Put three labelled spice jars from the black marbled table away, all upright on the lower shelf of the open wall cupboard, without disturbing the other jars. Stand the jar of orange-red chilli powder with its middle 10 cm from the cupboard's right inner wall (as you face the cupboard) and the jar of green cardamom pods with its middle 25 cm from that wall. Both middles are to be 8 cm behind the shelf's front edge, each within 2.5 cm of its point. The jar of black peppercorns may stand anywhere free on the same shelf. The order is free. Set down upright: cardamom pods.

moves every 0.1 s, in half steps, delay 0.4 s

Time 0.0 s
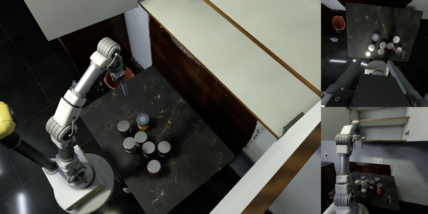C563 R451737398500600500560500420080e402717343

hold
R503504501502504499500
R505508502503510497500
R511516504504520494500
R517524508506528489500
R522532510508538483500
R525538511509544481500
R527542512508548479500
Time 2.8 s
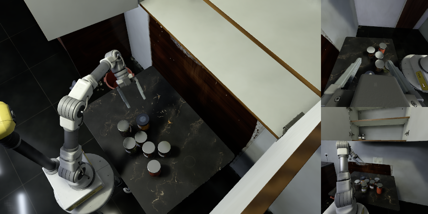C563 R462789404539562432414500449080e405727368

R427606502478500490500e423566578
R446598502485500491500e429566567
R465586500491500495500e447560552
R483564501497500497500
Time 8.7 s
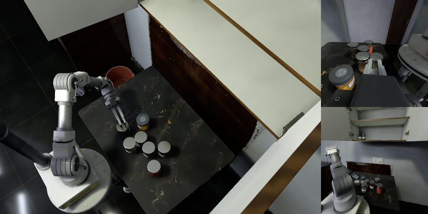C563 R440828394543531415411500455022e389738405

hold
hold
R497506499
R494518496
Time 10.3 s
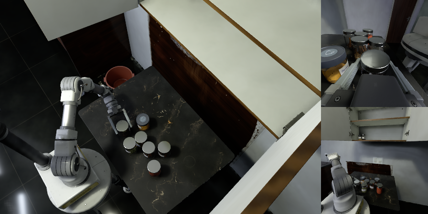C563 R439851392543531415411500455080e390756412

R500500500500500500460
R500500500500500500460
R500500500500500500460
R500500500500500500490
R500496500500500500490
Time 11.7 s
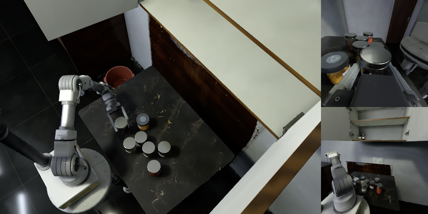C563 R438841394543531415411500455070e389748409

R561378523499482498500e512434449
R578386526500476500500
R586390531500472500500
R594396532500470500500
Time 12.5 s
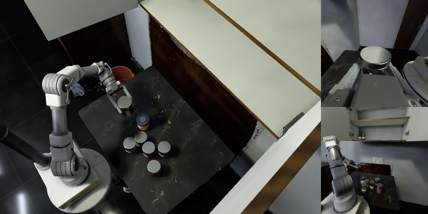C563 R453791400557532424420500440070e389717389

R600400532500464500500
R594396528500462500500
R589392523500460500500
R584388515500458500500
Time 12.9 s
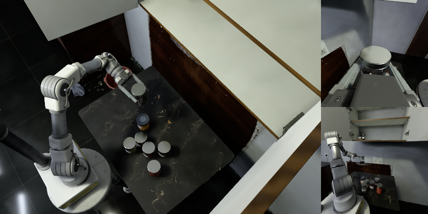C563 R474771407572531438435500424070e393710381

R577384509502458499500
R566378501502456499500
R554374493500454500500
R541372484500452500500
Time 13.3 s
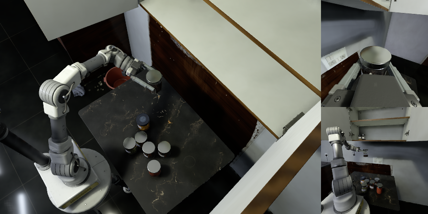C563 R493751413585531458456500410070e396703371

R532372479500452500500
R528378474502456499500
R529388476502460499500
R532406483500466500500
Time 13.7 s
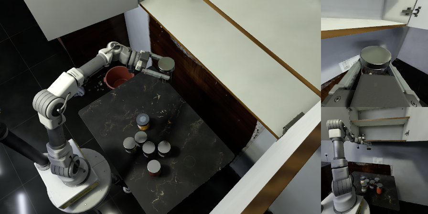C563 R507726413594531485484500401070e397695354

R537422490499470498500
R545436497499476498500
R554450504499480498500
R577464520499484498500
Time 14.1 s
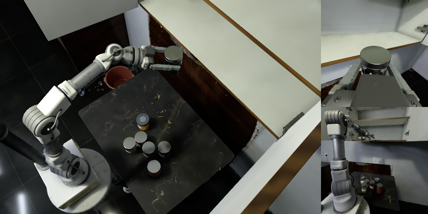C563 R513702408594532515515500401070e395691337

R598480533499488498500
R616500542500494500500
R615512545
R595518541
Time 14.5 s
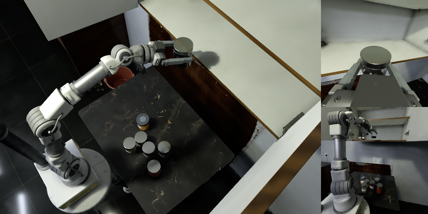C563 R522688406590531531533500405070e399692339

R574516533
R548514520
R533512514
R514508507
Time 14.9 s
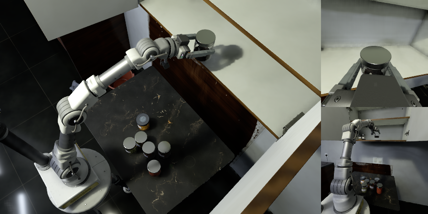C563 R544687414588532535537500407070e420701352

hold
R497496499
hold
hold
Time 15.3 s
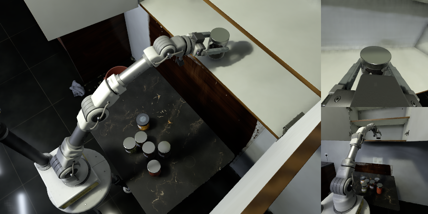C563 R556691419588531536538500407070e434712359

R500502500
R501506497
R501510497
R499510498
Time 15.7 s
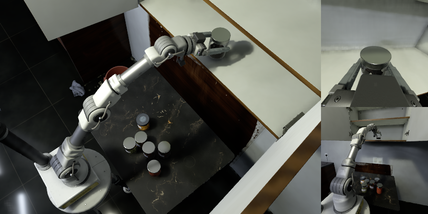C563 R556692419588531536538500407070e435712359

R498508501
R500506500
R500504500
R500506500
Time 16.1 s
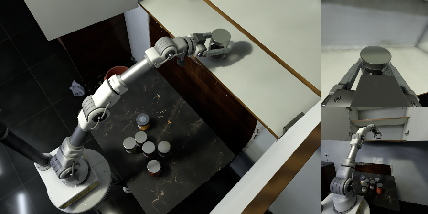C563 R556693419588531536538500407070e434711359

R500500500
hold
hold
hold
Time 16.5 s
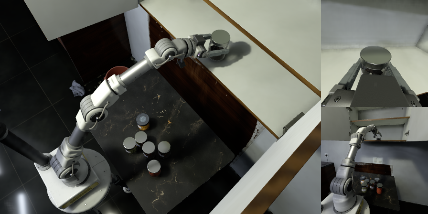C563 R556694419588531536538500407070e432710358

hold
hold
R500500500500500500510
hold
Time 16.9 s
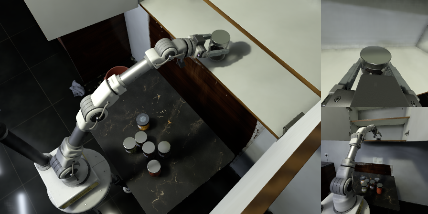C563 R556694419588531536538500407070e433710359

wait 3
R489498496
R475494489
R449490479
R425490470
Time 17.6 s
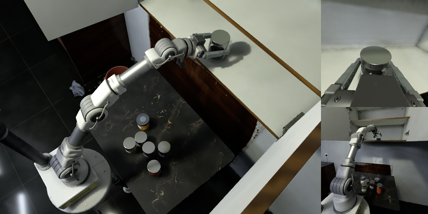C563 R556694419588531536538500407080e433710358

R399492460
R381500450
R391532444500498500500
R415570444499496503500
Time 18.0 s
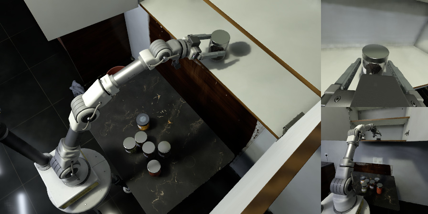C563 R550693416588531536538500407080e426705356

R462606454499492503500
R498624466499490503500
R521616478498490501500
R527592486498494501500
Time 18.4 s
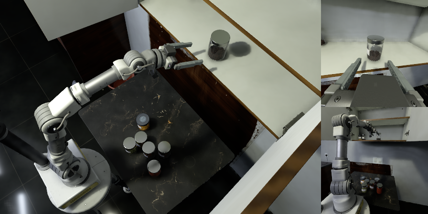C563 R528696406588530537539500408080e402693341

R524566489500496500500
R518552492
R514546492
R510558493
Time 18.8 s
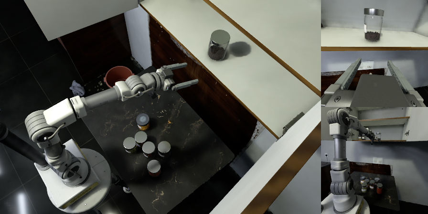C563 R527718400585530542544500410080e397691333

R508574490e531504482
R495596485501504502500e525504491
R477616482500512500500e515504504
R451626489500518500500
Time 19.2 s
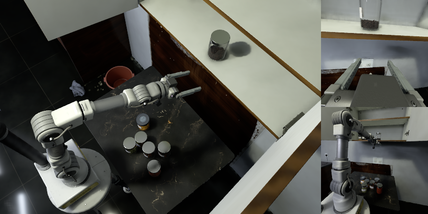C563 R531729398585530543545500411080e401692333

R437624482500526500500
R420612479500530500500
R408604480498534501500
R401596481498536501500
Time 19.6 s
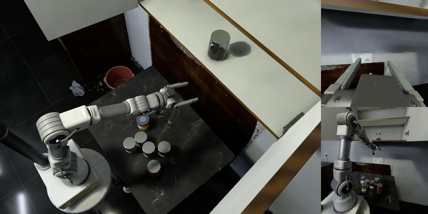C563 R528749395587530539541500409080e406692332

R396590483500536500500
R390586484500538500500
R387582483501538502500
R387580483501534502500
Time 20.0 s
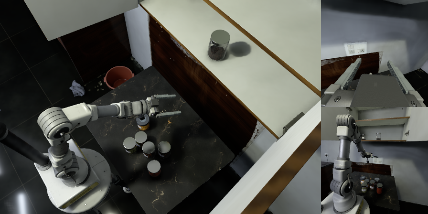C563 R512772392593530520521500402080e406693337

R387582483500530500500
R389584482500528500500e537550593
R390588479502524499500
R393590476503520501500
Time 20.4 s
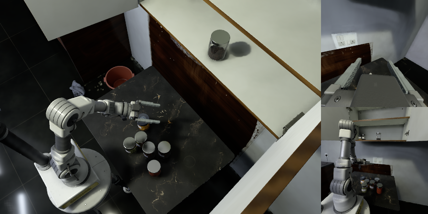C563 R489789388595531496495500400080e410696347

R395590473503514501500
R400592468
R407588465
R422580467500496500500
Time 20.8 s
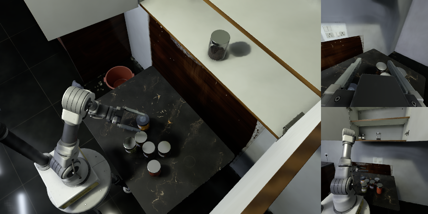C563 R467806383593530479478499402080e417705365

R439566471500492500500
R459546477501492502500e487562550
R475530483501494502500
R488516492
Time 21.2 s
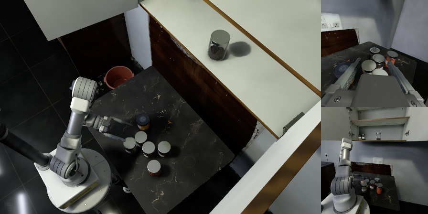C563 R447824377592531475474500403080e417722387

hold
hold
hold
R506516499
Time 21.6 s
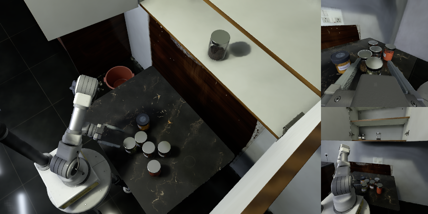C563 R439833372593531480479500402080e414735398

R514534498
R525554493
R533568491
R540568491
R538558492e531558510
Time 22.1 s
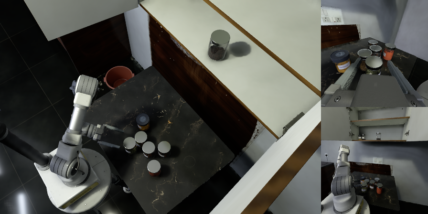C563 R439834372593531480479500402080e414737400

R533542491
R526528495
R514514498
hold
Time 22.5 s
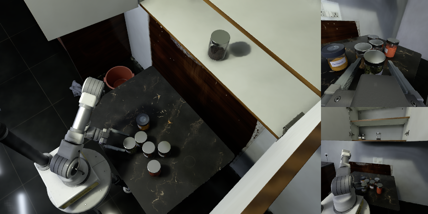C563 R445846371593530480479500402080e417750404

hold
R500500500
hold
R500500500500500500460
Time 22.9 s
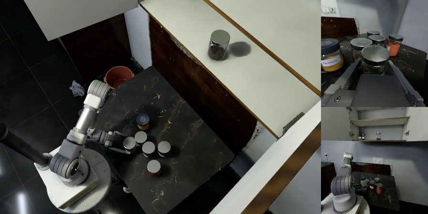C563 R451853370593530480479500402080e422757405

R500500500500500500460
R500500500500500500460
R500500500500500500490
R498496501500500500490
R494488501500500500490
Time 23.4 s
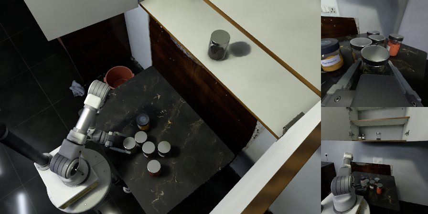C563 R451853370593531480479500402071e422757405

R494484501
hold
hold
hold
hold
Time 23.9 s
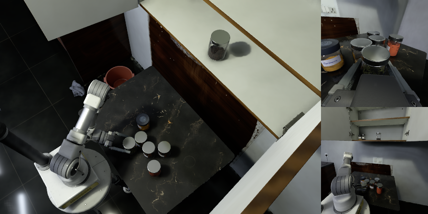C563 R450851370593531480479500402071e421756405

hold
R500496500
R500486500e502488499
R498470501e502472499
R500456500e500458500
R500446500e497446499
R500440500e498440496
